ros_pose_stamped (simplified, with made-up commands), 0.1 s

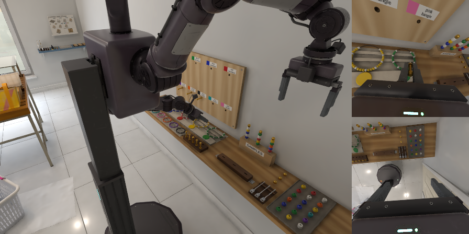R 370 -506 522, 0 0 -100, 0 -100 0, 110. L 525 48 130, 69 -31 -65, -17 -95 27, 11. Base. Camera -214 -731 793, 48 71 -51, 82 -57 -2
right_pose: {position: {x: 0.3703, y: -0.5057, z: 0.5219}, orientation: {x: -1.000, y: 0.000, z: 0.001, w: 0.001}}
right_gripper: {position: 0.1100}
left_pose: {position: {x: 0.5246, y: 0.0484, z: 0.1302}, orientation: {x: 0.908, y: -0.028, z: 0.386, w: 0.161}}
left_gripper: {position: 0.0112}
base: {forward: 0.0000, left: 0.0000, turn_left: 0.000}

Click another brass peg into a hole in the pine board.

right_pose: {position: {x: 0.3701, y: -0.5056, z: 0.5220}, orientation: {x: -1.000, y: 0.000, z: 0.002, w: 0.001}}
left_pose: {position: {x: 0.5441, y: 0.0739, z: 0.1411}, orientation: {x: 0.859, y: -0.013, z: 0.491, w: 0.145}}
left_gripper: {position: 0.0002}
base: {forward: 0.0000, left: -0.0001, turn_left: 0.000}
